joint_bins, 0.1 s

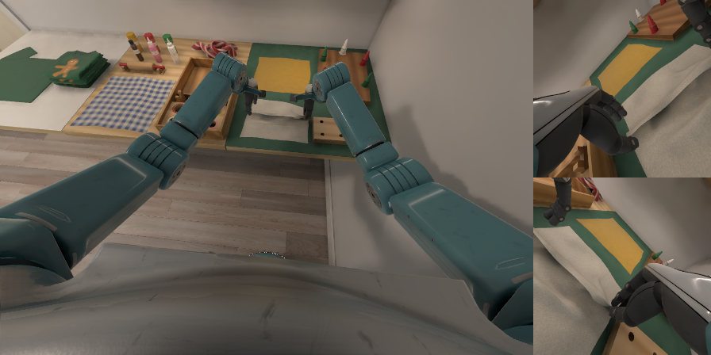R joints 58 2 -33 63 8 -70 28, 679 -92 41, 1 0 -100, 100 3 1, 0, tips 15 31 124, 21 45 124, 4 45 124. L joints 60 4 -32 60 15 -67 20, 692 115 41, 1 0 -100, -99 11 -1, 44, tips 15 -17 125, 21 -76 126, 5 -76 125. Torso joints 241. Base. Camera 158 6 515, 45 4 -89, 10 -100 0

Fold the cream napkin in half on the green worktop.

127 128 128 127 128 130 128 0 128 128 128 128 128 128 128 128 128 127 128 128 126 128 131 128 117 128 128 128 128 128 128 128 128 128 128 128 128 128
